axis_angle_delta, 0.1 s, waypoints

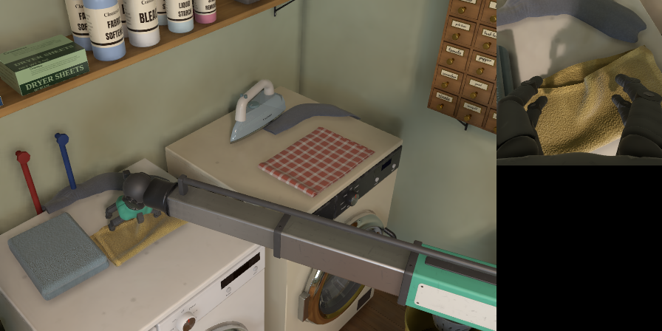R 1107 275 45, 55 -18 -82, -34 -94 -1, 110, tips 18 -63 147, 18 63 147, -18 63 147, -18 -63 147. Camera 73 839 1062, 57 -56 -60, -71 -70 -2

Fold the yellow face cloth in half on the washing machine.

position: 0.2 0.0 -2.0; rotation: 0.30 0.95 0.00 9.1; gripper: 11.5; thumb: 0.0 -0.1 0.0; index: 0.0 0.3 0.0; middle: 0.0 0.3 0.0; ring: 0.0 -0.3 0.0
